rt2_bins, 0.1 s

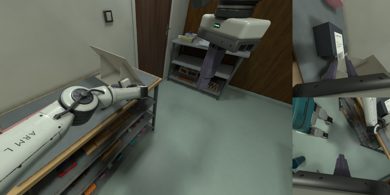R 421 -171 331, 0 0 -100, 98 17 0, 0. L 718 211 91, 58 73 -36, 22 28 93, 30. Base. Head 0 42. Camera 154 0 520, 74 0 -67, 0 -100 0

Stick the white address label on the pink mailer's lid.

0 128 128 128 128 128 128 255 128 128 128 128 128 128 255 128 128 128 128 128
